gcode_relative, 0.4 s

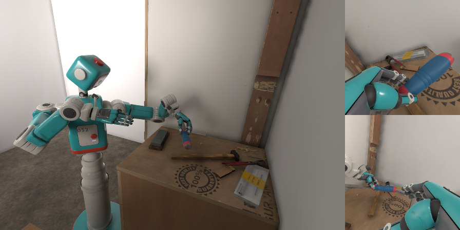R 352 140 220, -33 71 -62, 71 62 34, 63, tips 10 -6 82, 14 68 83, 3 68 83, -8 68 80, -19 68 68. L 354 391 133, 52 -24 -82, -49 -87 -6, 21, tips 11 -18 84, 15 -50 85, 2 -48 86, -9 -43 78, -18 -38 73. Camera 939 61 472, -85 39 -36, 40 92 6

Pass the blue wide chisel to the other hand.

T1 G91 G1 X3.3 Y33.9 Z-7.6 A-7.8 B-4.5 C3.5 S63.4
T2 G91 G1 X-16.3 Y-68.9 Z19.0 A0.2 B-0.6 C-16.3 S6.2
